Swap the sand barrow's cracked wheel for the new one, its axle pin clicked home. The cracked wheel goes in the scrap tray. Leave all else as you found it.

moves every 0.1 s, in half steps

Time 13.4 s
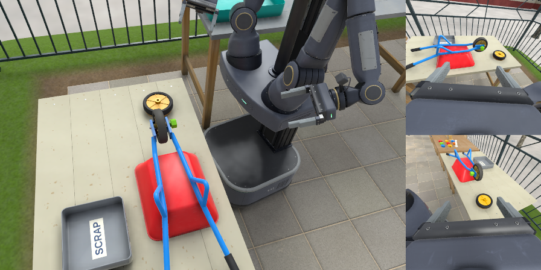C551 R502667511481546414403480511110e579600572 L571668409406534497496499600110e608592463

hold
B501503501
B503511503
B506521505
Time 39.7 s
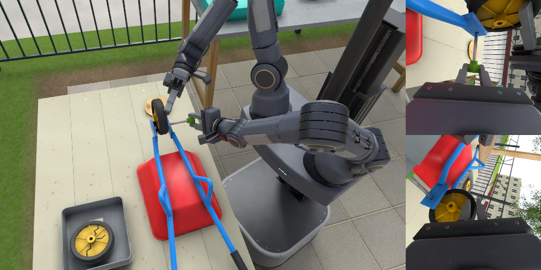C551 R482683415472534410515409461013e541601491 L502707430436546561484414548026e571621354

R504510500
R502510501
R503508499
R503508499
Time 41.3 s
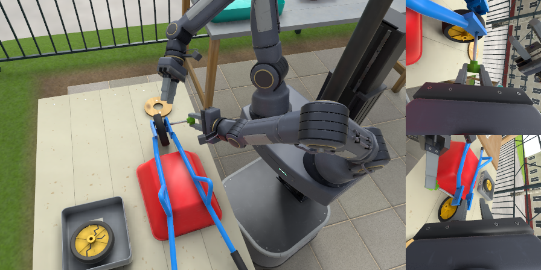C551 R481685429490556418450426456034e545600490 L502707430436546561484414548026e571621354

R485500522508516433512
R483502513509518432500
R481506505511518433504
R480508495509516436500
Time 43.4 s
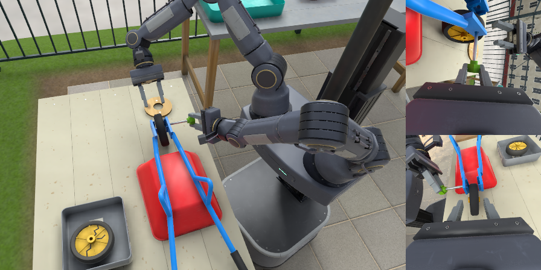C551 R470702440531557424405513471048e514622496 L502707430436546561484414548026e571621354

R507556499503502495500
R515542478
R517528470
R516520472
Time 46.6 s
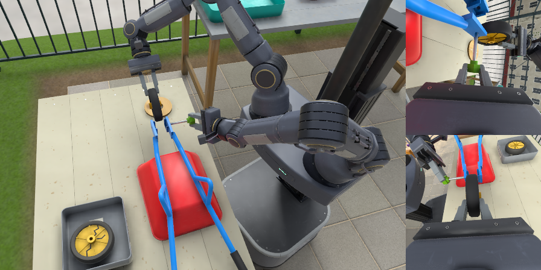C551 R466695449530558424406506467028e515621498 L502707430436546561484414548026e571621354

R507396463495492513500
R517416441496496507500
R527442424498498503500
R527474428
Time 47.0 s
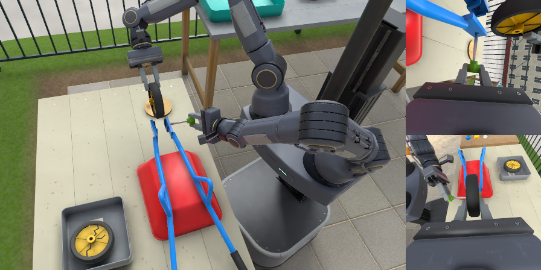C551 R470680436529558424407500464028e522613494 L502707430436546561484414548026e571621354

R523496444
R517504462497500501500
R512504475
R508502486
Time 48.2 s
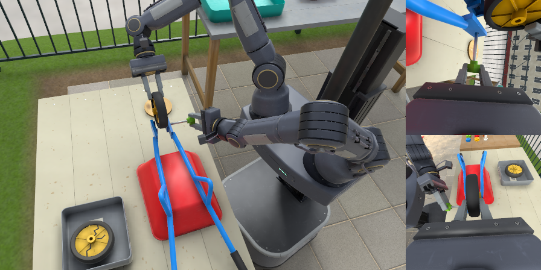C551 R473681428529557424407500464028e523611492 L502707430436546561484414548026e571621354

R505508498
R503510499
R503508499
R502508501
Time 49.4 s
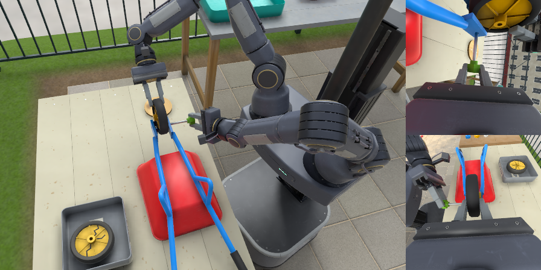C551 R474689428529557423407500464028e520614492 L502707430436546561484414548026e571621354

R503508499
R503510499
R502510501
R502508501
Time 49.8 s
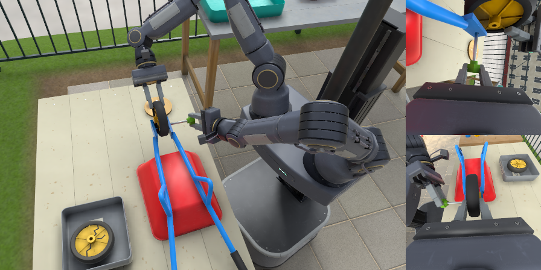C551 R474691428529557424407500464028e519615493 L502707430436546561484414548026e571621354

hold
hold
hold
R504498500501500498500
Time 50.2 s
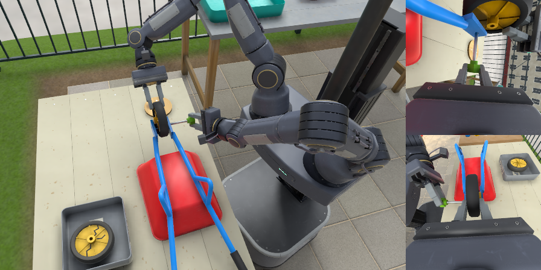C551 R474692428529557424407500464028e519615493 L502707430436546561484414548026e571621354

R505502498
R504504498
R503506499
R503508499
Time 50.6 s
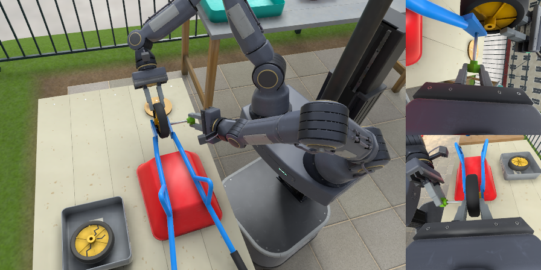C551 R474693427530557424407501464028e518615493 L502707430436546561484414548026e571621354

R503508499
R502508501
R502508501
R503508499
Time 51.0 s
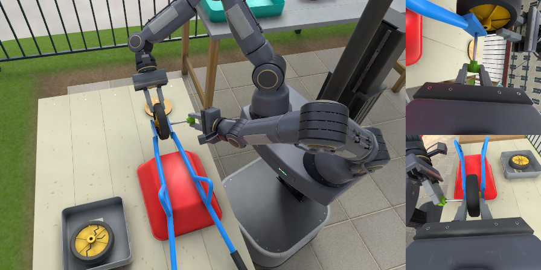C551 R474696428530557424407501464028e517616493 L502707430436546561484414548026e571621354

R503508499
R503508499
R503508499
R503508499
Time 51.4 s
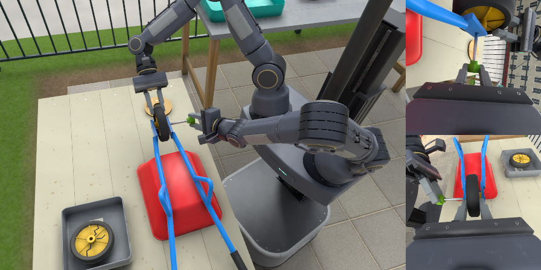C551 R474698427530557424407501464028e516617493 L502707430436546561484414548026e571621354

R502508501
R502508501
R503508499
R503504499
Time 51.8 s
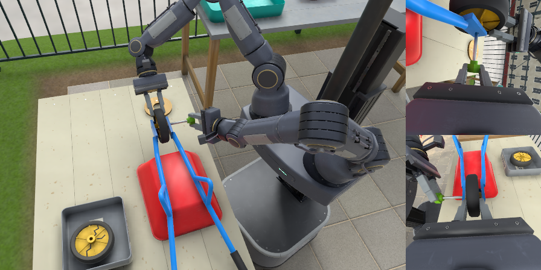C551 R474700427530558424407501464028e515618493 L502707430436546561484414548026e571621354

R503500499
hold
R503498499
hold
R503498499500500500512
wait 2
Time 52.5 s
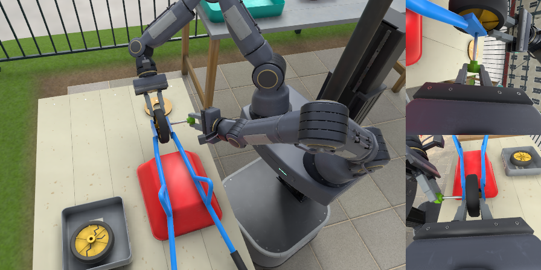C551 R474700427530558424407501464036e515618493 L502707430436546561484414548026e571621354

hold
hold
hold
R500494504
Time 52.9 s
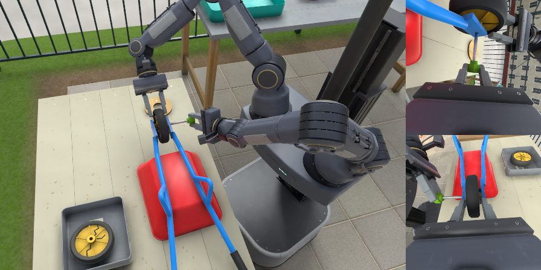C551 R474700428530557424407501464040e515618493 L502707430436546561484414548026e571621354

R498488512
R492480526498498503500e506502513
R484470537494494510500
R479476532489486524496
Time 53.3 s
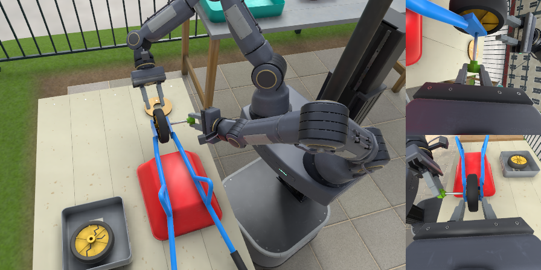C551 R471696434529557423408494461040e516618495 L502707430436546561484414548026e571621354

R481490512481474542500
R484502496475468552492
R484504491472466553500
R486504492471464555497
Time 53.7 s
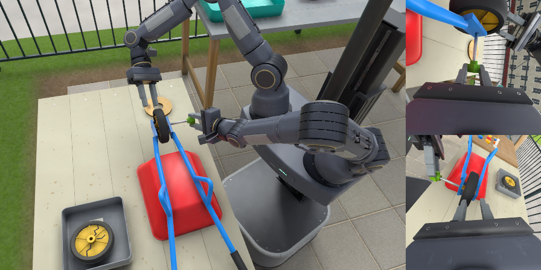C551 R467696433527552419430454446028e515622498 L502707430436546561484414548026e571621354

R486506492472464558500
R486504492473466556497
R486504492472464558500
R486506492473464556496
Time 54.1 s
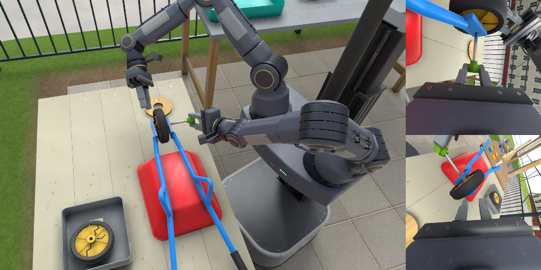C551 R463697432528548417467423445025e511629502 L502707430436546561484414548026e571621354

R486504492473466556500e479544520
R492506486476470551500
R498512478480476539500
R505516466488484525500
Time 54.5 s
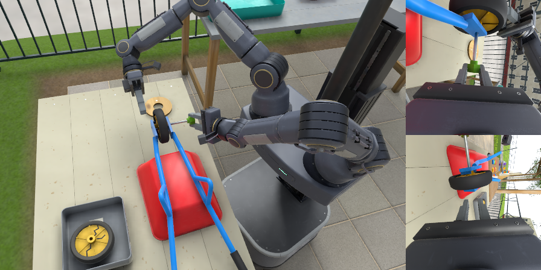C551 R461700428531543415512410459021e507637505 L502707430436546561484414548026e571621354

R516520456
R521522450499498502500
R521522450
R521520459
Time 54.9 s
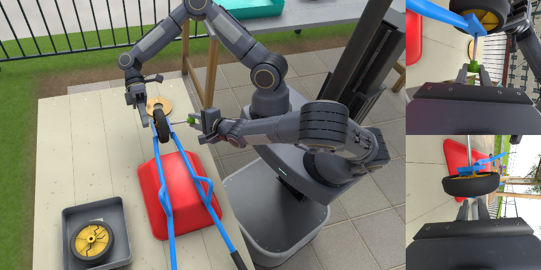C551 R465705417532542415515409460021e504640503 L502707430436546561484414548026e571621354

R520512472
R517506487
R511500497
hold
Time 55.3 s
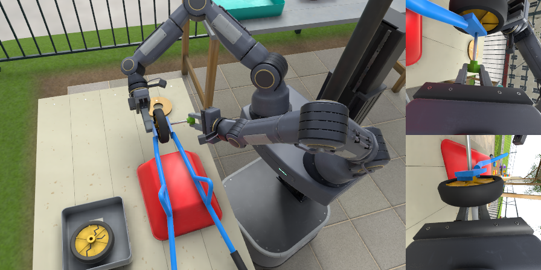C551 R468707415531542415515409460021e503640503 L502707430436546561484414548026e571621354

hold
hold
L498498499500498500500
L491498500500496500500
L487498499500494500500
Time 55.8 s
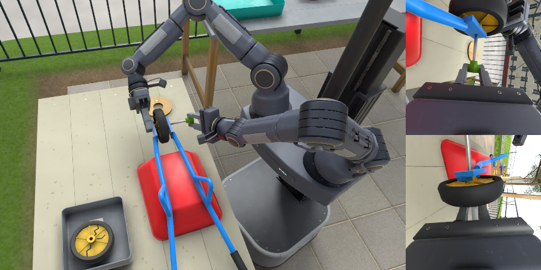C551 R467707415531542415515409460021e504640503 L500707430435546560483414547026e571621355

L484498496500494500500e495496520
L479498493e497500514
L472498489
L470498488
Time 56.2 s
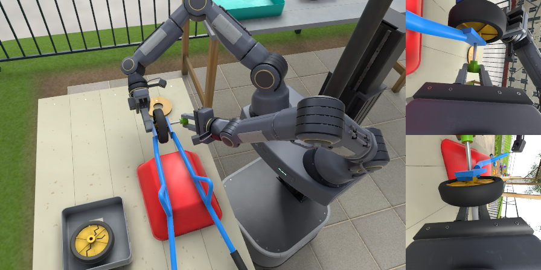C551 R467707415531543415515410460022e504640503 L495707429434546559482414547026e570621357

L469498485
L465498485
R512498500 L462498483
L455498479
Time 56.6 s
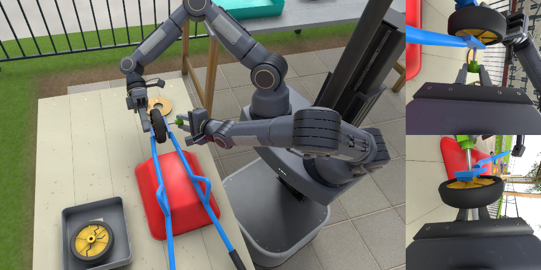C551 R465707415530543415515410460022e503640502 L490707428435547560482414548026e568625353

L449498473
L457498478
L465498480
L472498484
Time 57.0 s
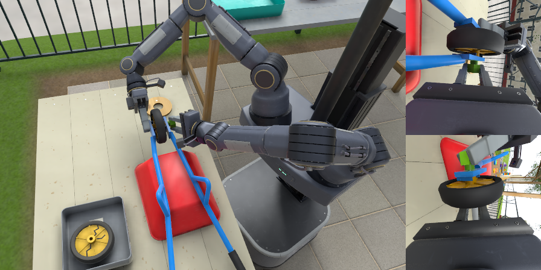C551 R465707415530543415515410460022e503640502 L485707426435546560482414547026e567630348

L478498485
hold
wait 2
L492498491
L501498494
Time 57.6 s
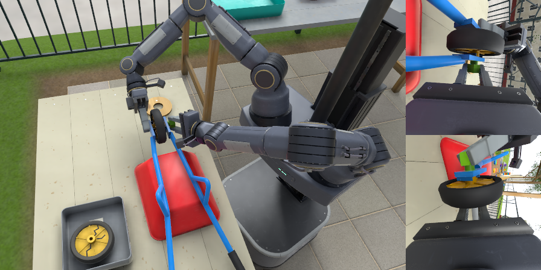C551 R466707415530543415515410460022e503640502 L485707426435546560482414547026e567630348

L510498499
R513498501500498500500 L513498501
L512498502
L509498500499498502523
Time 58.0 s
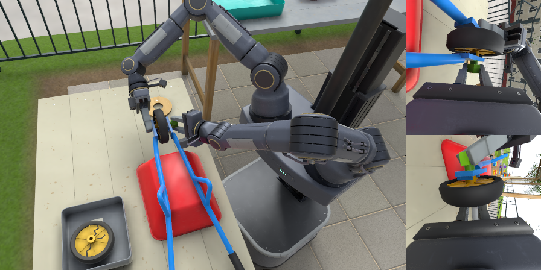C551 R467707415531542415515409460021e504640503 L487707426434546559482414547026e567627351

R497490498
R490476497 L505496498
R490452497 L510492494
R491430500 L517488487500498500505
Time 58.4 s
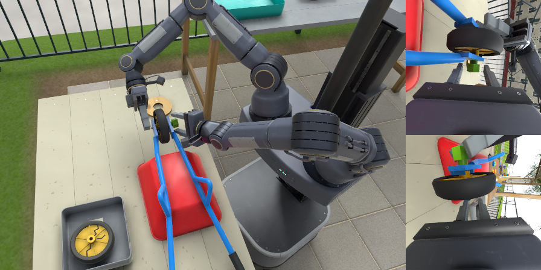C551 R466702415531542415515409460021e505638502 L488706426433546559482414547049e568625352

R495412504500502500500 L532478477
R500402512500506500522 L544466467500500500517
R505406524500516500500 L556452465
R508422530500524500538 L559446469500500500516
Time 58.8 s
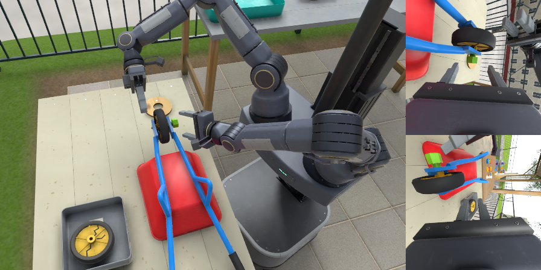C551 R465682417526543413512410459021e514625501 L497700419433546558482414547069e578619346

R510444531500526500500 L552450477
R508464526500524500531 L544458484500500500505
R505480519499518502500 L529470489
R505488512499510502503 L520480493
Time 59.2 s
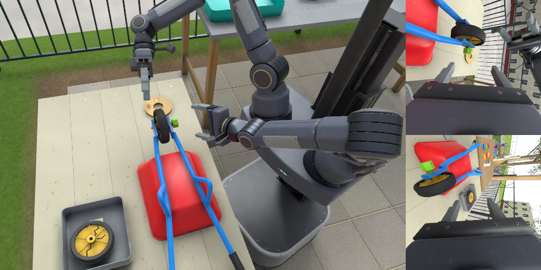C551 R466673423510543410505410457065e526615502 L506690415433546558481414547087e590613342

R503492506498506499500 L511490497
L505494498
L503496499
L503498499
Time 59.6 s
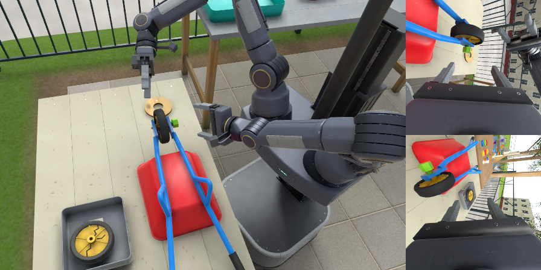C551 R466672424508542410504409458066e528614502 L507689415433546558481414547087e592612341

hold
hold
hold
hold
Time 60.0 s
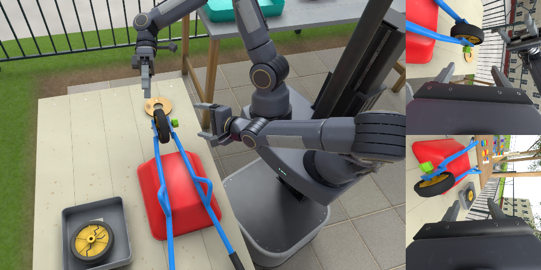C551 R466672424508542410504409458066e528614502 L507689415433546558481414547087e592612341

hold
hold
hold
hold
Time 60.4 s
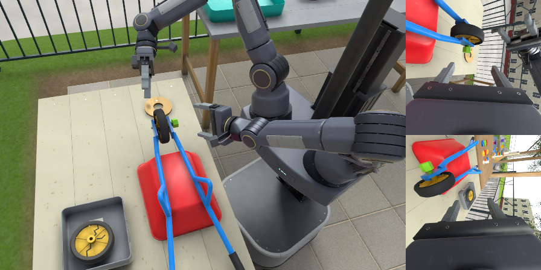C551 R466672424508542410504409458066e528614502 L507689415433546558481414547087e592612341

done
